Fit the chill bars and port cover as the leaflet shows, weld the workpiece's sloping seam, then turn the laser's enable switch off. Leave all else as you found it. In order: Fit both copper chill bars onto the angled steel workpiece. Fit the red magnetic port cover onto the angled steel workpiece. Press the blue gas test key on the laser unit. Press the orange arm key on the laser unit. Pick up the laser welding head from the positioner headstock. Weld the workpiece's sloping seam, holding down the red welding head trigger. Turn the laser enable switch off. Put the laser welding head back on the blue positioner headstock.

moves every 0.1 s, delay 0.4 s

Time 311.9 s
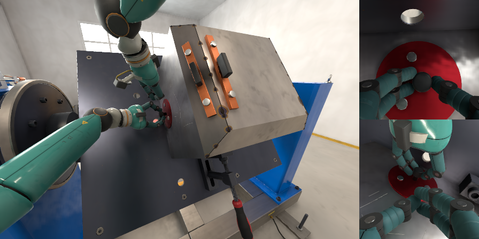C520 R480516357508569571434450556000t500494644i512502646m488503646e534443283 L482541375564518574477412541021t500525645i512487646m488485645e437538257 E500520

Lt500495501i500487501
Li500491500
Lt500499500m500498501
hold
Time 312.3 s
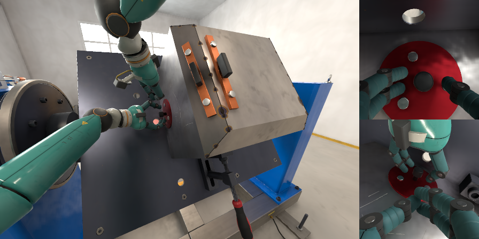C520 R480516357508569571434450556000t500494644i512502646m488503646e534443283 L482541374564518574477412541046t500537645i512475646m488472646e437539257 E500520

hold
R496494492 L496500499
R493486483e496483492 L492500497
R489477474 L488500494
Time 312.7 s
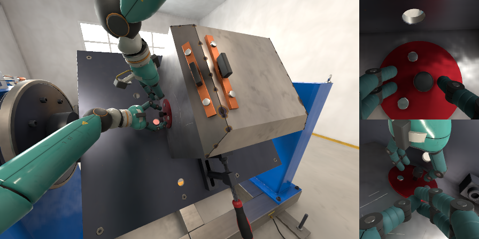C520 R480516357508569571434450556000t500494644i512502646m488503646e534443283 L482541374564518574477412541052t500532646i512463647m488463646e437539257 E500520

R487473469500501500500 L486500492
R487474471500504503500 L489501489501501501500e495507490
R489477477499507507500 L493502487502501503500e497508488
R490480482498510510500 L499502483503502505500
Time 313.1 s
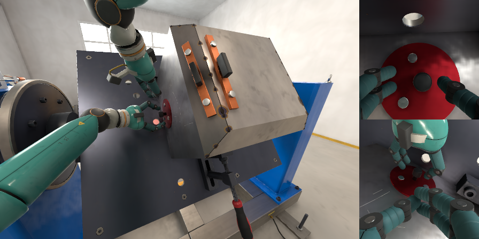C520 R478511352508569572434450556000t500494644i512502646m488503646e533439281 L479541373564518574477412541053t500532645i512462646m488463647e436539256 E500520

R491480486498512511500 L503501480504503506500
R491482488498512511500 L506503478504503506500
R492483488498512511500 L507502478504503507500
R495484488499512512500 L506502478504503507500
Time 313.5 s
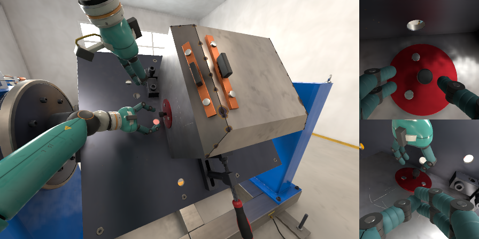C520 R472501341508571570441446561000t500494644i512502646m488503646e532430276 L475542368564519574480410540053t500532645i512462646m488463647e434542252 E500520

R498485489499512512500 L505501479504503507500
R500487489498512512500 L505501480504503506500
R503488490498512512500 L505500481504503506500
R506489492499512512500 L503498483505503508500
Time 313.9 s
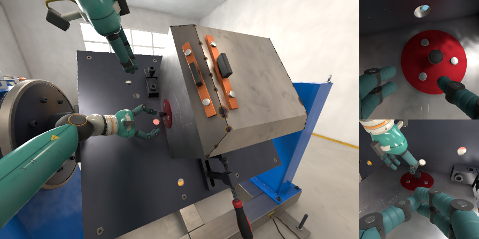C520 R469493335508574567464440571000t500494644i512502646m488503646e531426274 L478542359566521573491407535053t500532645i512462646m488463647e432546244 E500520

R509491492498512511500 L503497485506504510500e495502492
R511493493498512511500 L503496486506505512500e493501495
R513494493498512512500 L502495488507506512500e489499497
R514495493498512512500 L500494489508506513500
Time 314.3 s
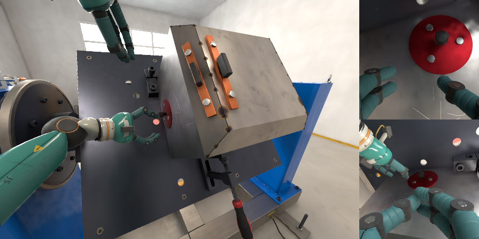C520 R469487330506577564489437577000t500494644i512502646m488503646e534422272 L480543350566523571502404529053t500532645i512462646m488463647e430549238 E500520

R514494493498512512500 L500492490508506513500
R515495494498512511500 L499493491507505513500
R515494494499512511500 L499493492507505513500
R514494493499512512500 L499492492508506512500
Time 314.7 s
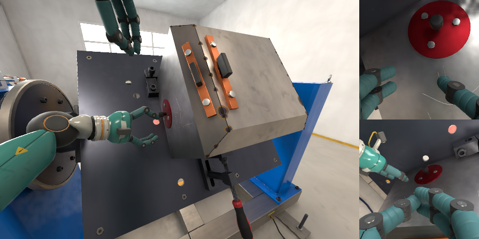C520 R474484327503579561514439578000t500494644i512502646m488503646e540419272 L480541344567528569521404518053t500532645i512462646m488463647e426549235 E500520

R514494493498512512500 L500492491508506513500
R514495494498512511500e518492495 L500491491508505513500
R514495494498512511500 L500491492507505513500
R514495493498512512500 L499492492507506513500
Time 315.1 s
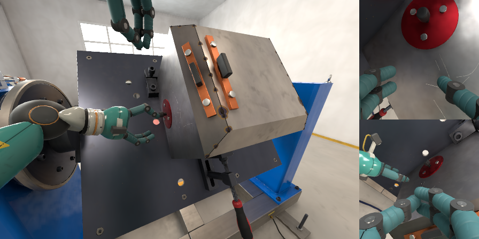C520 R480482324500581559539446574000t500494644i512502646m488503646e549415271 L480538340566533567541409504053t500532645i512462646m488463647e420548235 E500520

R515494493498512512500 L499491492508506512500
R515494493498512512500 L499492491508505512500
R514494493498512512500 L500492491508505513500
R514494493498512511500 L500492491507506513500
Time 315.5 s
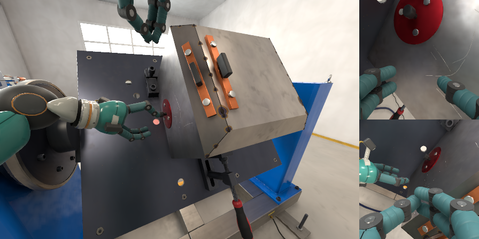C520 R486479321496582557560457567000t500494644i512502646m488503646e557412269 L480534336565538566558419490053t500532645i512462646m488463647e414545236 E500520

R514495493498512511500 L499492491507506513500
R514495493498512512500 L499492492508505513500e491493504
R515495494499512512500 L500492492508505513500e492494504
R517496495499512511500 L500492491507506513500
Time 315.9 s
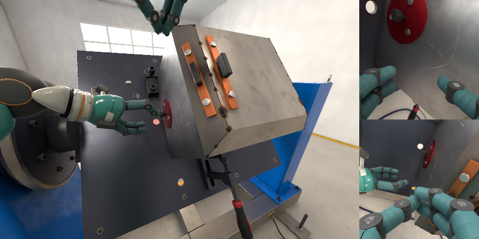C520 R493477318491582556578471555000t500494644i512502646m488503646e567411267 L479531332562542566571433476053t500532645i512462646m488463647e409542238 E500520

R521499496498512511500 L499492491507506513500
R526501497499510509500e527501489 L500492491508505512500
R532504500500508506500e530503488 L500492491508505512500
R539507502500506503500e533507488 L500492491507505513500
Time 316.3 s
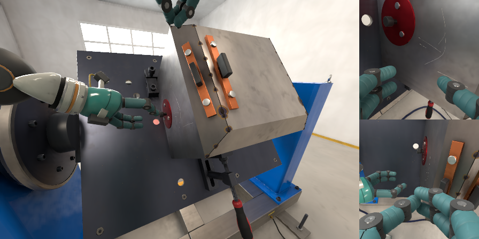C520 R499474315486581556591488540000t500494644i512502646m488503646e576410264 L479528328559547566579452463053t500532645i512462646m488463647e404539240 E500520

R544511504500504501500e537512488 L500493492507505513500
R548513506501503501500e539516486 L500491492508506513500
R549515507502503500500e538517484 L499493491507506513500
R541512506 L499494493506504510500
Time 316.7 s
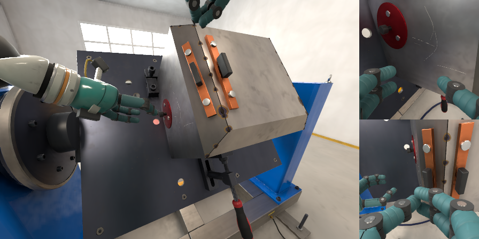C520 R512475314485580558596499527000t500494644i512502646m488503646e588410260 L478524324555550567583473452053t500532645i512462646m488463647e399535242 E500520

R529508504501501500500 L500496495504503507500
R515504502500501500500
L500499500501500501500
hold
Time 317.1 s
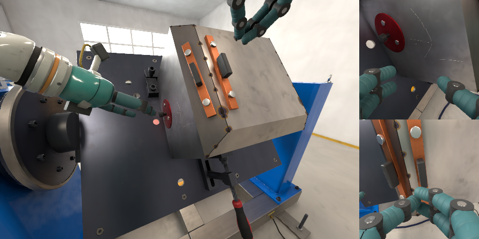C520 R532481317487579560597500522000t500494644i512502646m488503646e605417253 L478521321551552568582495443053t500532645i512462646m488463647e395530245 E500520

hold
hold
B496501497
B488504491
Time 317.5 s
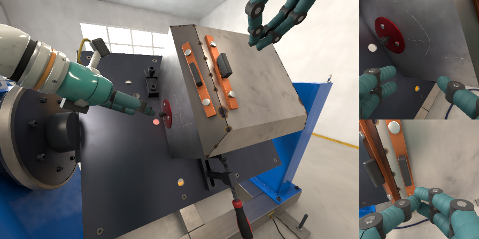C520 R538483318487579560598500522000t500494644i512502646m488503646e611421250 L478520320549553569581500442053t500532645i512462646m488463647e394528246 E500520

B478508483
B470511476
B462514471
B455516466
B450519461
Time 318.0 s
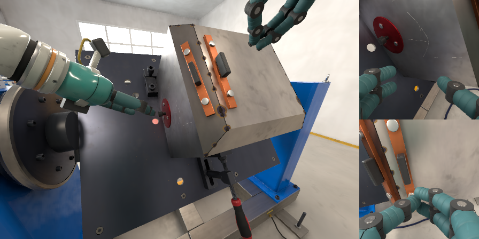C520 R538483318487579560598500521000t500494644i512502646m488503646e611420249 L478520320549553569581500442053t500532645i512462646m488463647e394528245 E500520

L499499498 B445521456
B441523453
B438524451
B436525450
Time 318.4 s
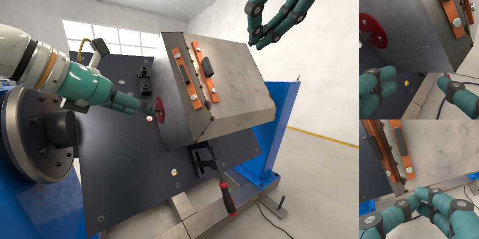C520 R538483318487579560598500522000t500494644i512502646m488503646e611420250 L478520320549553569581500442053t500532645i512462646m488463647e394528246 E500520

B436525449
B437524450
B438523451
B441523454
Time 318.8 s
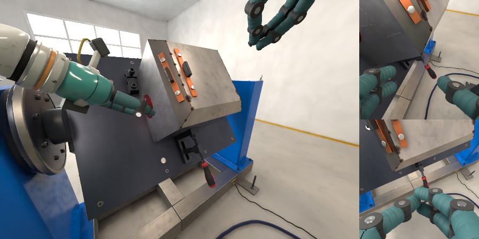C520 R538483318487579560598500522000t500494644i512502646m488503646e611421250 L478520320549553569581500442053t500532645i512462646m488463647e394528246 E500520

B446521457
B451519461
R500501503 B457516466
B464513472
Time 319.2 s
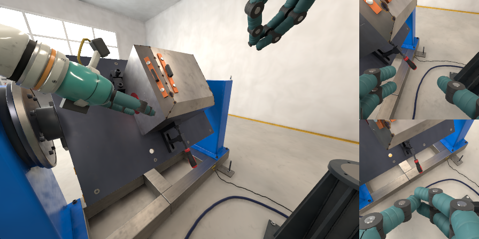C520 R538482318487579560598500522000t500494644i512502646m488503646e611421250 L478520320549553569581500442053t500532645i512462646m488463647e394529246 E500520

B472510478
B480507484
B488504491
hold
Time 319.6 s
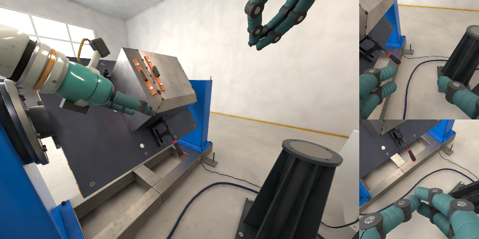C520 R538482318487579560598500522000t500494644i512502646m488503646e611421251 L478520320549552569581500442053t500532645i512462646m488463647e394529246 E500520

B500498500
B499497500
B498495499
B496494499
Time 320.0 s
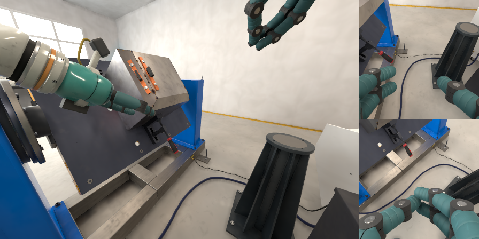C520 R538482318487579560598500521000t500494644i512502646m488503646e611421251 L478520320549552569581500442053t500532645i512462646m488463647e394529246 E500520

B495492499
B495491499
B494489498
B493488498
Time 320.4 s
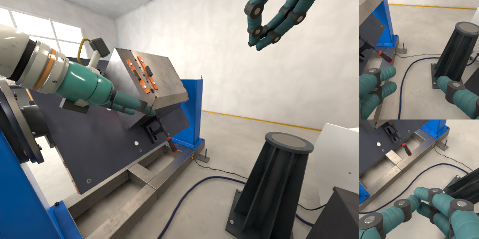C520 R538483318487579560598500521000t500494644i512502646m488503646e611421250 L478520320549553569581500442053t500532645i512462646m488463647e394528246 E500520

B492486498
B492485498
B491483498
B490482498
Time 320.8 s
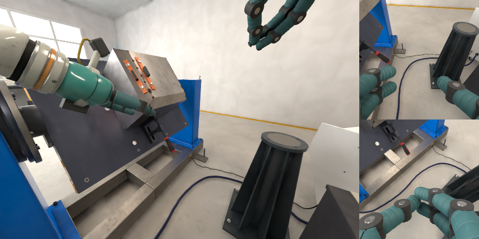C520 R538483318487579560598500521000t500494644i512502646m488503646e611420250 L478520320549553569581500442053t500532645i512462646m488463647e394528246 E500520

B490480497
B489479497
B488477497
B487476497
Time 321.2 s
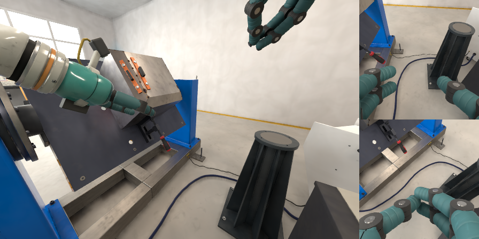C520 R538483318487579560598500521000t500494644i512502646m488503646e611421250 L478520320549553569581500442053t500532645i512462646m488463647e394528246 E500520

B487475497
B486473496
B485472496
B485471496
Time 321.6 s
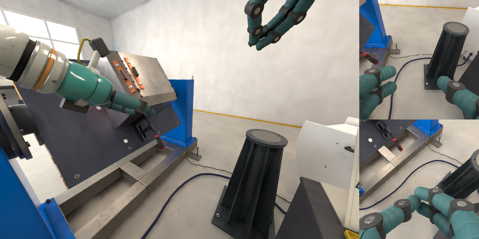C520 R538483318487579560598500521000t500494644i512502646m488503646e611421250 L478520320549553569581500442053t500532645i512462646m488463647e394528246 E500520

B484470496
B483469496
B483468496
B483467496
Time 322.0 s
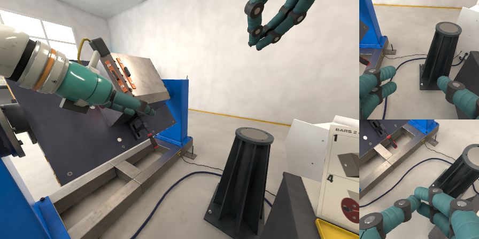C520 R538483318487579560598500521000t500494644i512502646m488503646e611421250 L478520320549553569581500442053t500532645i512462646m488463647e394528246 E500520

B482466496
B481465495
B481464495
B481464495
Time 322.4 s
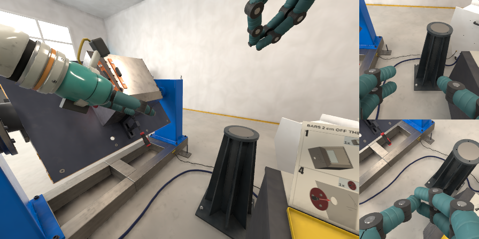C520 R538482318487579560598500521000t500494644i512502646m488503646e611421250 L478520320549553569581500442053t500532645i512462646m488463647e394528246 E500520

B480463495
B480462495
B480461495
B479461495
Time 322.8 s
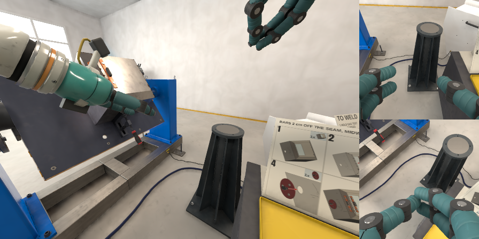C520 R538482318487579560598500521000t500494644i512502646m488503646e611421250 L478520320549553569581500442053t500532645i512462646m488463647e394528246 E500520

B479461495
B479461495
B479460495
B478459495
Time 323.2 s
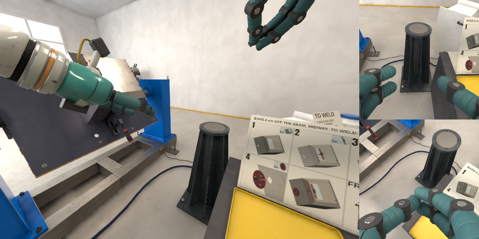C520 R538482318487579560598500521000t500494644i512502646m488503646e611421250 L478520320549553569581500442053t500532645i512462646m488463647e394528246 E500520

B478459494
B478459494
B478460495
B478460495
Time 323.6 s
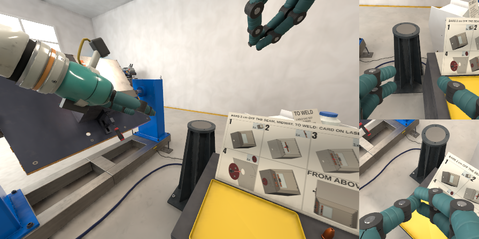C520 R538482318487579560598500521000t500494644i512502646m488503646e611421250 L478520320549553569581500442053t500532645i512462646m488463647e394528246 E500520

B479459495
B479459494
B479460494
B478460495
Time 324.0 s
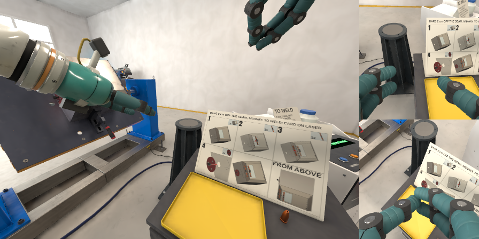C520 R538483318487579560598500521000t500494644i512502646m488503646e611421250 L478520320549553569581500442053t500532645i512462646m488463647e394528246 E500520

B478460495
B479460495
B480461495
B480462495
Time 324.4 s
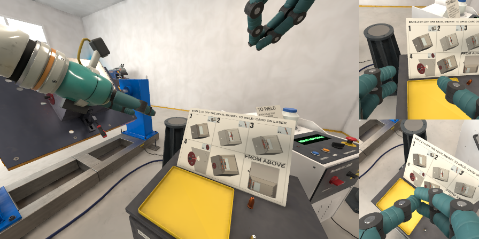C520 R538483318487579560598500521000t500494644i512502646m488503646e611421250 L478520320549553569581500442053t500532645i512462646m488463647e394528246 E500520

B480462495
B480463495
B480463495
B481464495
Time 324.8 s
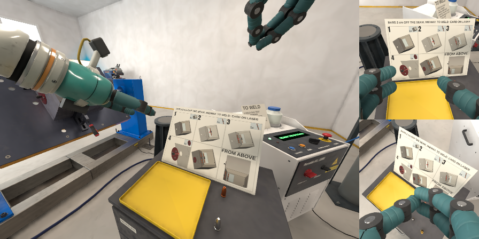C520 R538482318487579560598500521000t500494644i512502646m488503646e611421250 L478520320549553569581500442053t500532645i512462646m488463647e394529246 E500520

B481465495
B482466496
B482467496
B483468496
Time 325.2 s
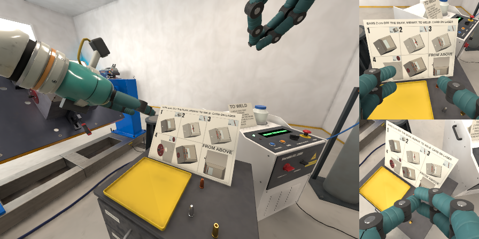C520 R538483318487579560598500521000t500494644i512502646m488503646e611421250 L478520320549553569581500442053t500532645i512462646m488463647e394528246 E500520

B483468496
B484469496
B485471496
B485472496
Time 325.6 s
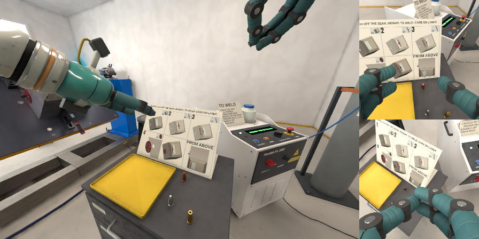C520 R538483318487579560598500521000t500494644i512502646m488503646e611421250 L478520320549553569581500442053t500532645i512462646m488463647e394528246 E500520

B486473496
B487475497
B487476497
B487477497
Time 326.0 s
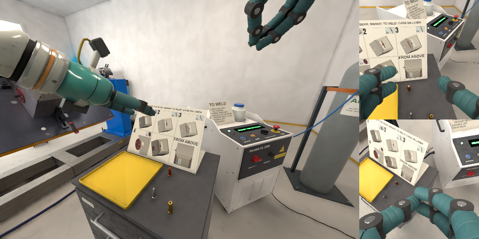C520 R538483318487579560598500521000t500494644i512502646m488503646e611421250 L478520320549553569581500442053t500532645i512462646m488463647e394528246 E500520

B488479497
B490480497
B491481497
B491483498
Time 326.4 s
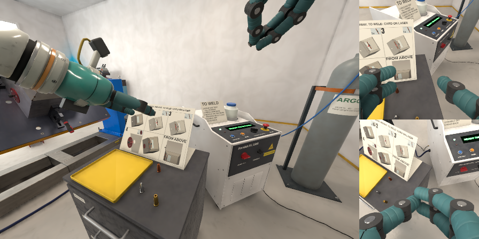C520 R538483318487579560598500521000t500494644i512502646m488503646e611421250 L478520320549553569581500442053t500532645i512462646m488463647e394528246 E500520

B491484498
B492486498
B493487498
B494489499
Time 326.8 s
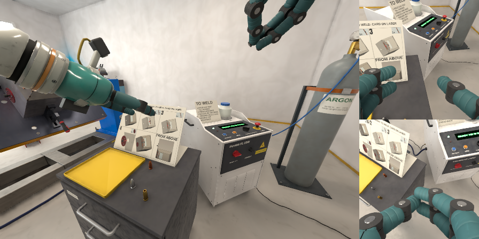C520 R538482318487579560598500521000t500494644i512502646m488503646e611421250 L478520320549553569581500442053t500532645i512462646m488463647e394528246 E500520

B495490499
B496492499
B497494499
B498496499
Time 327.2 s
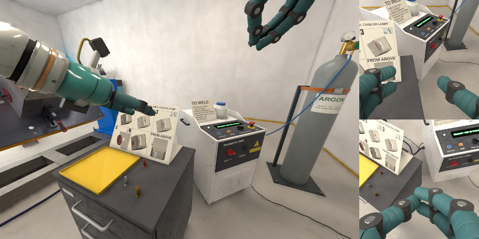C520 R538482318487579560598500521000t500494644i512502646m488503646e611421250 L478520320549553569581500442053t500532645i512462646m488463647e394529246 E500520

B499497500
hold
B501498500
B505496501
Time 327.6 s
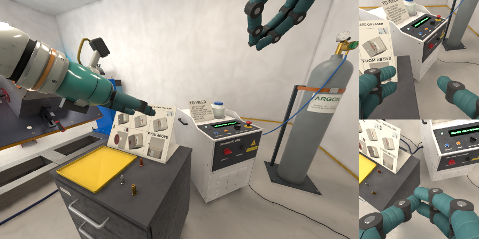C520 R538483318487579560598500521000t500494644i512502646m488503646e611421250 L478520320549553569581500442053t500532645i512462646m488463647e394528246 E500520

B510492503
B515488504
B519484505
B524481506
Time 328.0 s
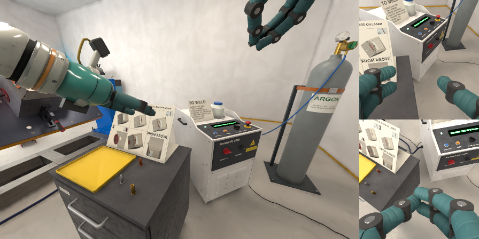C520 R538482318487579560598500521000t500494644i512502646m488503646e611421250 L478520320549553569581500442053t500532645i512462646m488463647e394528246 E500520

B528478508
B532475509
B535472509
B538470510
